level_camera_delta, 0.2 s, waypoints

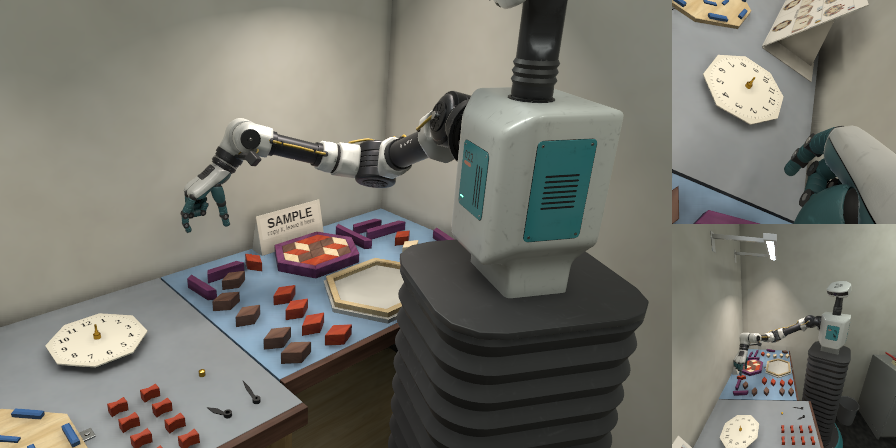R -288 547 1255, 0 100 0, -85 0 -52, 53, tips 15 -1 126, 15 89 123, 6 44 74, -10 40 66, -21 39 60. Base. Camera 730, 1 39 92, 100 -2 0

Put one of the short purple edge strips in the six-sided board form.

R495530500501492499482t500512488i501483485m500500501r500500501l500500500 B500500501
